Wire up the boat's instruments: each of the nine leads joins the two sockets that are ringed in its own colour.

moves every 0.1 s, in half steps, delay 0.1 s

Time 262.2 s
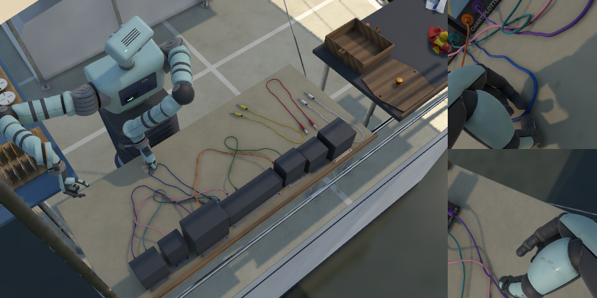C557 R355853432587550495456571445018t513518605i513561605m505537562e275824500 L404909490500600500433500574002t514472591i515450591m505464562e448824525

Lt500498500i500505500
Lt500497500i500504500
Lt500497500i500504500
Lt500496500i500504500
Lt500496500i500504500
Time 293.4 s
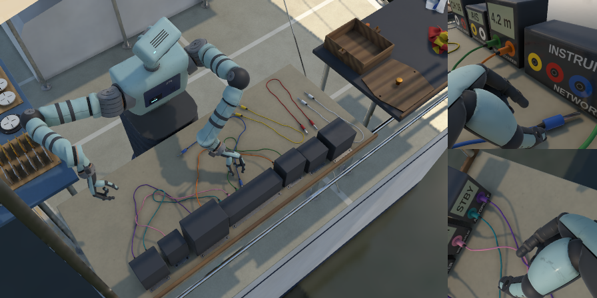C557 R383853429587549495456571445018t513518605i512560606m505537562e302824496 L501897474519573434404500472019t513482605i513439605m505463562e504816536

hold
hold
hold
L501496504
R502496506 L504496505
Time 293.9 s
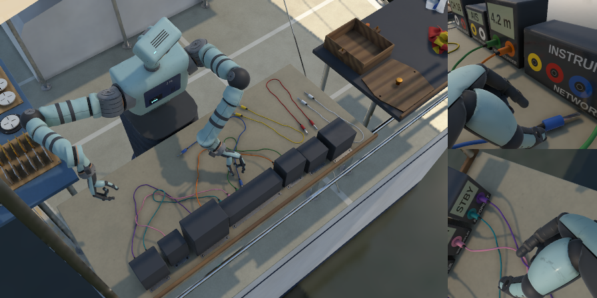C557 R384853429587550495456571445018t513518605i512560606m505537562e302824496 L501897474519573434404500472019t513482605i513439605m505463562e504816536

hold
hold
L501498504
hold
L502502499t500496500i500503500
L504516486498502499500t500495500i500505500
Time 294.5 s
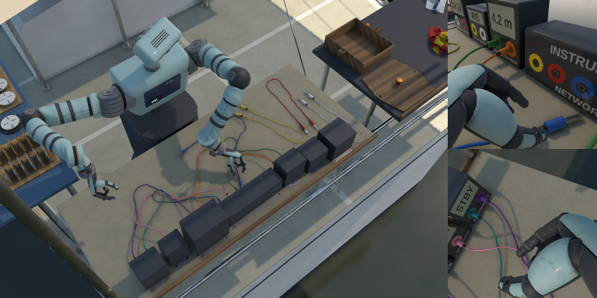C557 R384853429587550495456571445018t513518605i512560606m505537562e302824496 L502898474519573434404500472019t513482605i513439605m505463562e504816536

L508528477495504497500t500495500
L508526479t500496500i500504500
L505520484t500496499i500504499m500500499
R501494504 L504514486498500501500t499500500i499500500m500501500
L503510489t500499500i500502500
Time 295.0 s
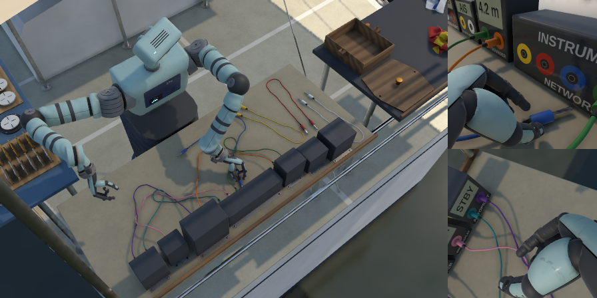C557 R384853429587550495456571445018t513518605i512560606m505537562e302824496 L503904469519571432404500473009t513476604i513445605m505463562e503823533

L503504495t500495499i501505499m500500499
Lt499500500i501500500m500499500
Lt499501500i500499500
Lt499498501i499501501m500500501
Lt499497500
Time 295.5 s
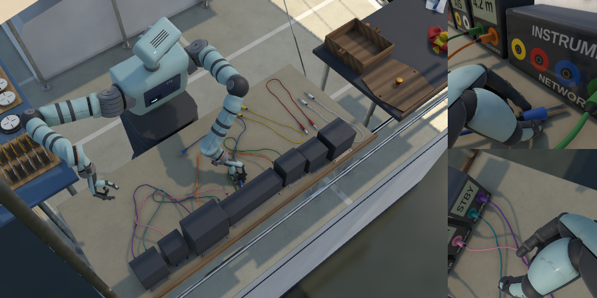C557 R384853429587550495456571445018t513518605i512560606m505537562e302824495 L504905467519571432404500473006t514474604i514447605m505463562e503825533

Lt499496500i500504500
L501500502t499495500i500506500
Lt499499499i500503499
Lt500495498i501506498m500500499
Lt500491497i501510496m500500497
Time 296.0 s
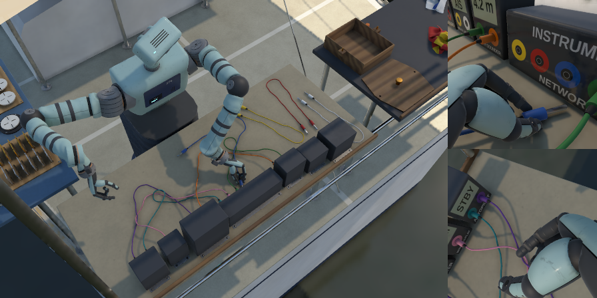C557 R384853429587550495456571445018t513518605i512560606m505537562e302824495 L504905467519571432404500473003t513472605i513448606m505463563e503825533

Lt501489496i502511496
Lt500489497m500500497
Lm500500497
hold
hold
L501482502m500500497
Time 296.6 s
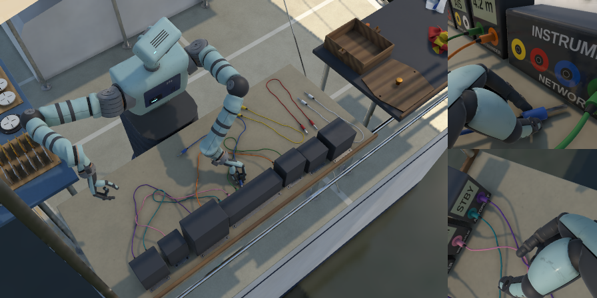C557 R384853429587550495456571445018t513518605i512560606m505537562e302824495 L504905467519571432404500473002t514471604i514450605m505463558e503825533

L501462502
L498438507497496509500t500493498i500507498
R499496504 L495426512494490521500t500496499i500504499m500499498
L493442517492488528500t500495499m500500499
L488468522489486531500t501494498i501506498
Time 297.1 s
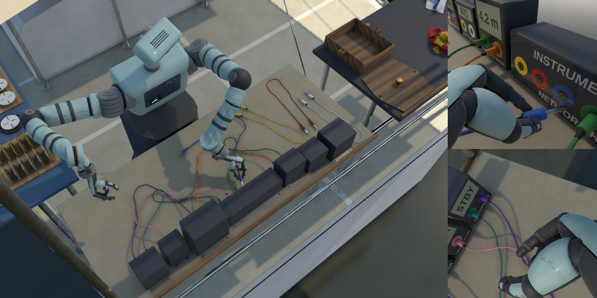C557 R384853429587550495456571445018t513518605i512560606m505537562e302824496 L503894468516570431405492470003t513471604i513449605m505463555e506816537

L485484526487486531500t501494498i501505498
L483490526487486531500t501495499i501505499m500500501
L483494526487486531500
L484500528487486531500
L488506522484486530500m500500501
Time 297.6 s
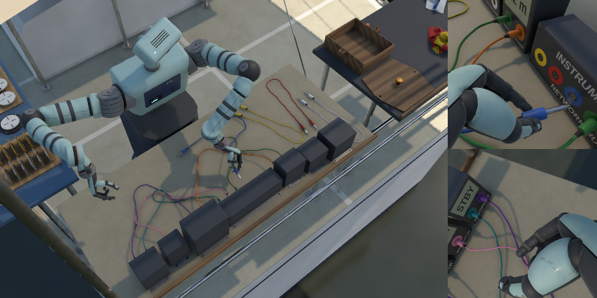C557 R384853429587550495456571445018t513518605i512560606m505537562e302824496 L499889474506565424417461460003t513471605i513449606m505463555e515816546

L492510515484486530500
L500516506484486530500
L507522496482486529500
L516530483481486527500
L525530473482488524500t501495498
